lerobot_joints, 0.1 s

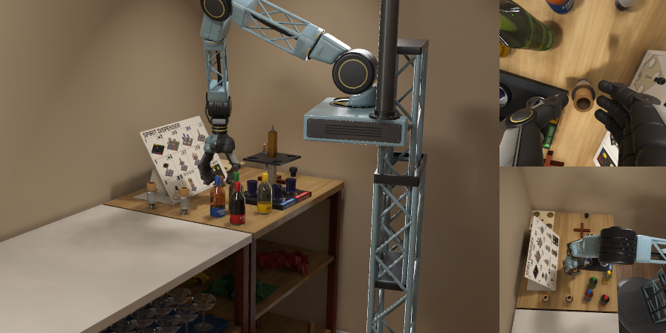R joints -1 60 -30 111 -114 -29 101, 601 -232 93, 0 0 -100, 100 2 0, 50, tips 0 -38 175, 30 35 178, 0 36 178, -30 35 178. Torso joints 707. Base. Camera -310 2367 827, 28 -93 -24, -96 -29 1
{"j1.pos": -1.4, "j2.pos": 59.8, "j3.pos": -30.3, "j4.pos": 111.2, "j5.pos": -114.1, "j6.pos": -28.7, "j7.pos": 100.9, "grip.pos": 33, "thumb_x.pos": 0.0, "thumb_y.pos": -38.1, "thumb_z.pos": 175.5, "index_x.pos": 30.3, "index_y.pos": 35.3, "index_z.pos": 178.1, "middle_x.pos": 0.0, "middle_y.pos": 35.7, "middle_z.pos": 178.2, "ring_x.pos": -30.3, "ring_y.pos": 35.2, "ring_z.pos": 177.7, "t1.pos": 707.5, "forward.pos": 0.0, "left.pos": 0.0, "turn_left.pos": 0.0}

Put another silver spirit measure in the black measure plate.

{"j1.pos": -1.4, "j2.pos": 59.9, "j3.pos": -30.2, "j4.pos": 111.1, "j5.pos": -114.1, "j6.pos": -28.7, "j7.pos": 100.5, "grip.pos": 33, "thumb_x.pos": 0.0, "thumb_y.pos": -38.4, "thumb_z.pos": 175.4, "index_x.pos": 30.3, "index_y.pos": 35.0, "index_z.pos": 178.0, "middle_x.pos": 0.0, "middle_y.pos": 35.5, "middle_z.pos": 178.2, "ring_x.pos": -30.3, "ring_y.pos": 35.0, "ring_z.pos": 177.7, "t1.pos": 707.5, "forward.pos": 0.0, "left.pos": 0.0, "turn_left.pos": 0.0}
